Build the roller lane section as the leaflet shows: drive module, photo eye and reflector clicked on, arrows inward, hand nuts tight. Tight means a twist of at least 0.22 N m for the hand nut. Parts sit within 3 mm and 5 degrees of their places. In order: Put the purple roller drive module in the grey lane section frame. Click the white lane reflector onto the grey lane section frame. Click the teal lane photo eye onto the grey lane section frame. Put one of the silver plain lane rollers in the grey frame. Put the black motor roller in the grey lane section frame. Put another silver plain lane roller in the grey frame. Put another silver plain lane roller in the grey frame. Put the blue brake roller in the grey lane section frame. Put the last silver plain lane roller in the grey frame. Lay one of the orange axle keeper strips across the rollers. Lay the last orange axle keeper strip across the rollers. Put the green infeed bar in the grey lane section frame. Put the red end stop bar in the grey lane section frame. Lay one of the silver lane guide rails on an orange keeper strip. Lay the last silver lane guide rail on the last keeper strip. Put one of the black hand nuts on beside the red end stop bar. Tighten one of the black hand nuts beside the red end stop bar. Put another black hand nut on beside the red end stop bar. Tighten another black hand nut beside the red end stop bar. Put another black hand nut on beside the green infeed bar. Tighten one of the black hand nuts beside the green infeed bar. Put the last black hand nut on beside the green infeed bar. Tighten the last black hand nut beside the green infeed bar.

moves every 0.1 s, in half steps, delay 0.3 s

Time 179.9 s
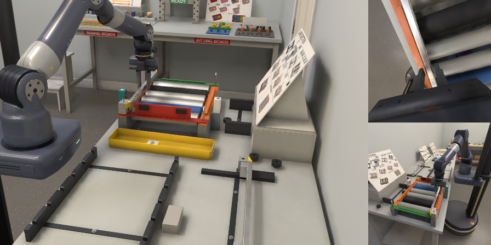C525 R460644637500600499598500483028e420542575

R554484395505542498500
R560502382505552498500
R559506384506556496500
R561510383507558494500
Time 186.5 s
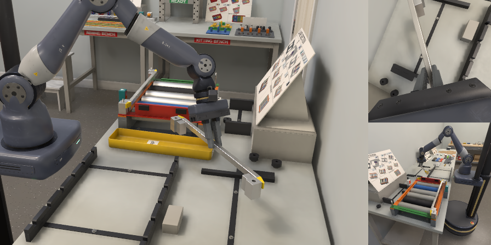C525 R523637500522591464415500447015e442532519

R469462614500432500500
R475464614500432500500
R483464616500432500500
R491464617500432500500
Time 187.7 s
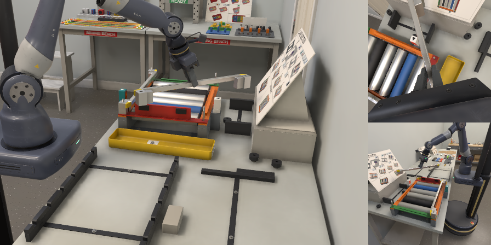C525 R511616576534591522555500417015e422521534

R532486621503446499500
R531508618503450499500
R526534600504460497500
R519558573504474497500
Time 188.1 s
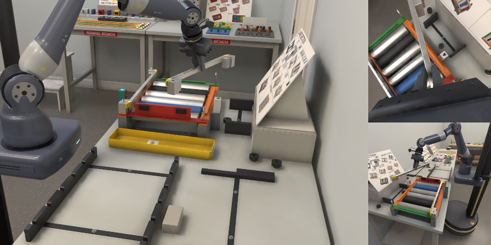C525 R517610602519591536588500452015e434530543

R511564543503486499500
R504558520
R502536505
R499514497
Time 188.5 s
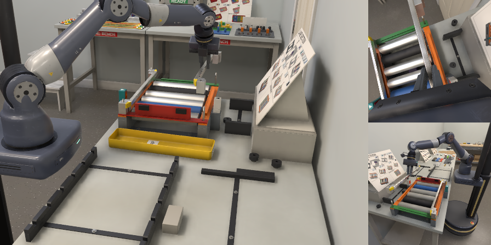C525 R523617624508591541598500481015e446548556

R499498497
hold
hold
R502504496
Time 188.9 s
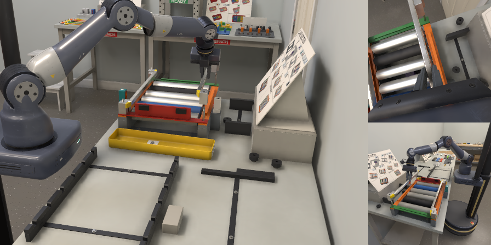C525 R523626626507591541599501483015e449554558

R503516493500500500500
R503522495
R499518497
R497508496
hold
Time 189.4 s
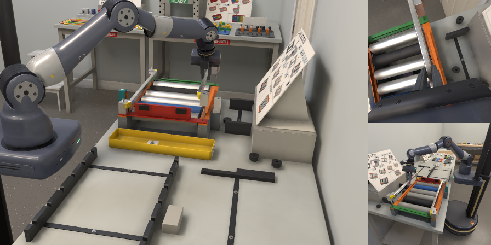C525 R524629626506591541599501483015e450555558

hold
hold
R498510499
R498526499
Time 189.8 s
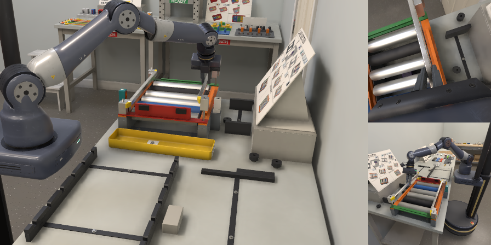C525 R524632626506591541599501483015e451556558

R499538497
R497540496
R498542495
R498552495
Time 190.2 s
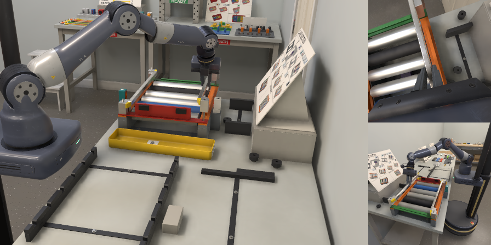C525 R524636626506591540599501483015e451557559

R498554495
hold
hold
R498494495
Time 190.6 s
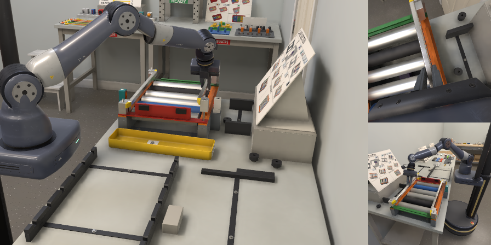C525 R524638626508590543599500483014e451558559

R498496495498500499530
hold
R497498496
hold
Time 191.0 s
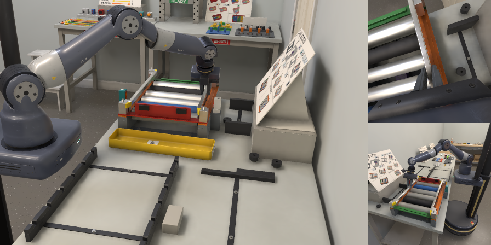C525 R524644626506591542599501483015e453561560

hold
hold
R496494498
R498472495
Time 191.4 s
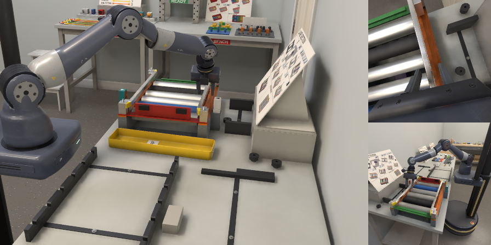C525 R524644626507591541599500483045e453561560

R503448488
R513438462500502500500
R524442434500504500500
R534460410502506501500
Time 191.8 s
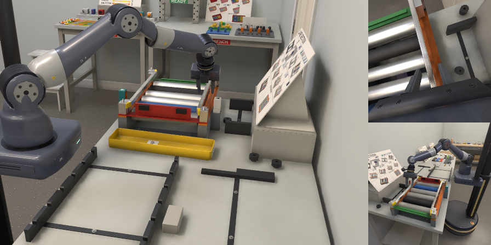C525 R525640625507591541599500483045e452559559

R538482401502506501500
R542494396503508499500
R543498394501510498500
R542498392501510498500
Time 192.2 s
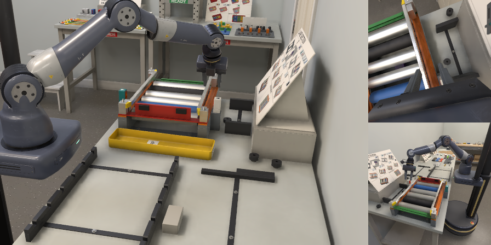C525 R529631613508591541598501481045e452553552

R540498395502508501500
R541498393503510499500
R540498395503510499500
R540498395501510498500
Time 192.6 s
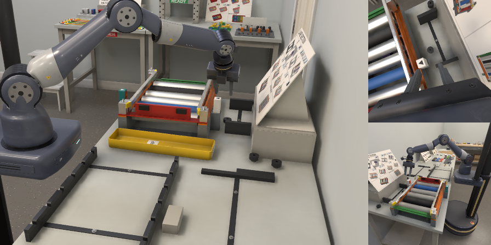C525 R539630591511590542597500474045e456551541

R541498393501510498500
R540496395501508498500
R540498395503508499500
R539504397503508499500
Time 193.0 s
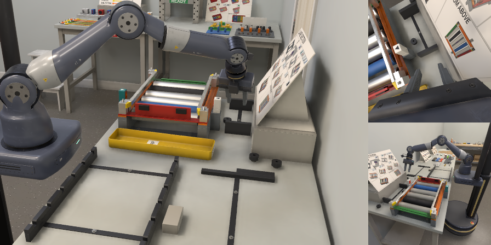C525 R550630565515589542594500466045e460553529

R536516404500506500500
R523550436
R511588468500502500500
R503604488
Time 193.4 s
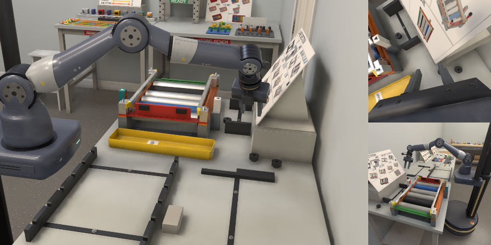C525 R558630545517589543592501461045e464560518

R501600494
R499580497
R496558498
R496530498
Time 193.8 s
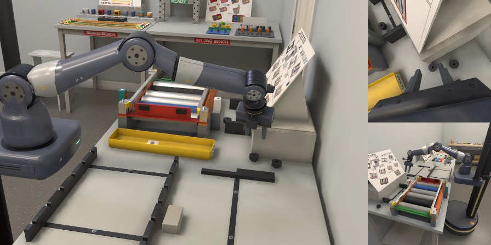C525 R561649536517589543592501460045e469572514

hold
hold
R501514503501500498500
R504532506
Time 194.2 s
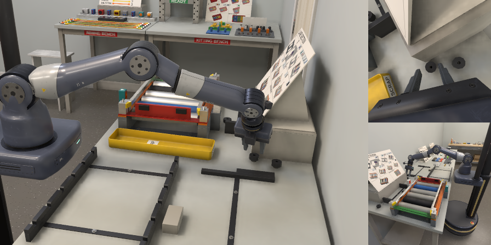C525 R561660536518589543592501460045e471578514

R505540509
R503534508
R500520504
hold
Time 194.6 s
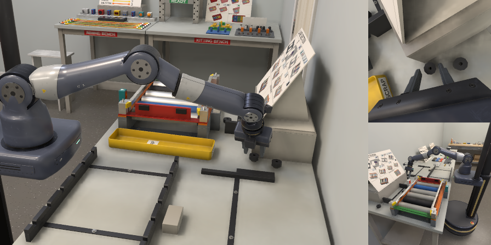C525 R562665537518588543592501460045e472581514

hold
hold
hold
R498498499500500500460
R498498499500500500460
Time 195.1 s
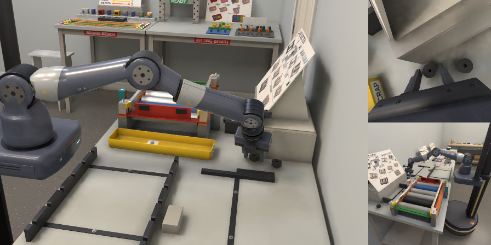C525 R563669538518588543592501460045e473585514

R498498499500500500460
R498498499500500500466
hold
hold
R489490499501498498500
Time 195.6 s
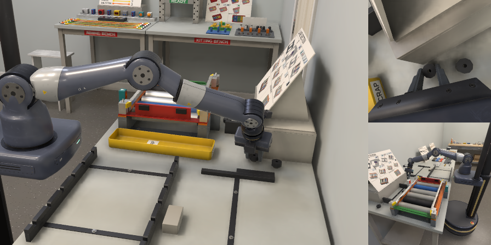C525 R563669538518588543592501460032e473585514

R475474502501494498500
R451460506500486500500
R424458511499476502500
R403458514500466500500
